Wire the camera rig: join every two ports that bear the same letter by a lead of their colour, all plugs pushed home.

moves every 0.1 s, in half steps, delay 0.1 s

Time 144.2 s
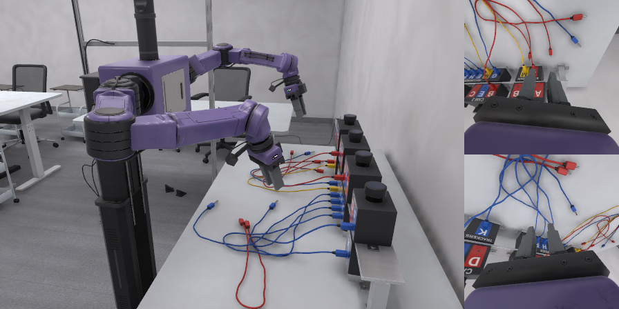C522 R528611470532592522445499583026e440553411 L569594601529594483550500587026e488540662

R510580643508442490500 L464456563506490507500
R509582641509448492500 L478484539
R510582633509452494500e584552548 L488496521
R508582605507464494500e567552545
R505576573505476495500e544548536
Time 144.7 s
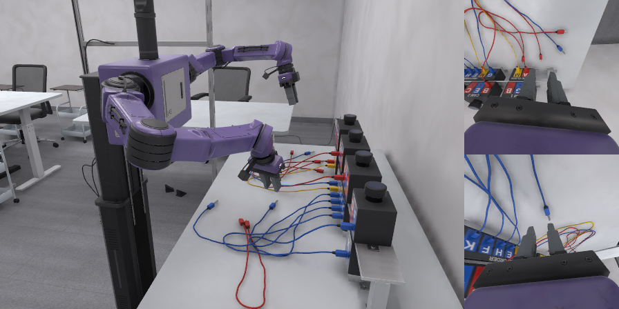C522 R530626495525590536419499559026e457561418 L563586611526596487545500589026e481542667

R502554538503486497500
hold
hold
L500500500
hold
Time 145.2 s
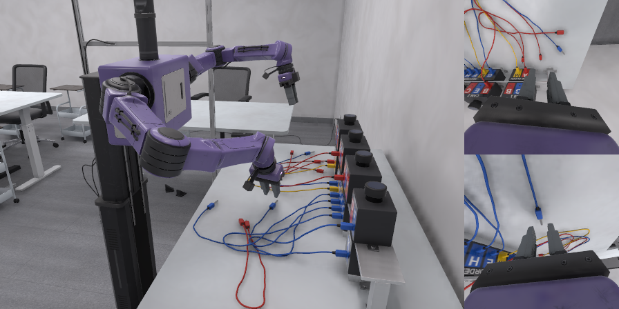C522 R530636505522588541413499549026e463567422 L563587611526596487545500590026e480542667

hold
R502526500
R502550500
R500566500
R500562500
R498544498
